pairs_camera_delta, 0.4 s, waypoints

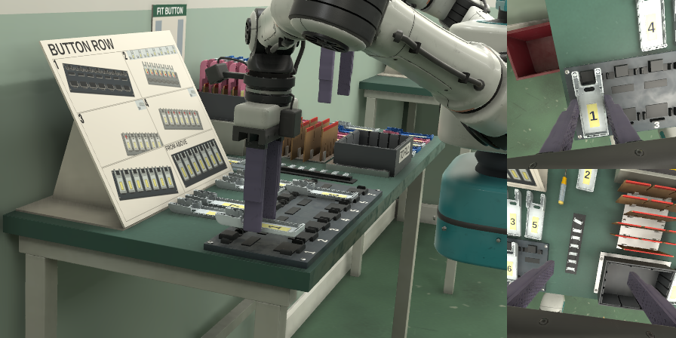R 161 -151 1671, -6 97 22, 36 -19 91, 128. L 9 69 1186, -6 97 23, 37 -19 91, 44. Base. Camera 379, 6 -97 -22

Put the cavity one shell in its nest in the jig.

R: position x=+0 y=+0 z=+0 | L: position x=-1 y=+19 z=+4 grip=-6
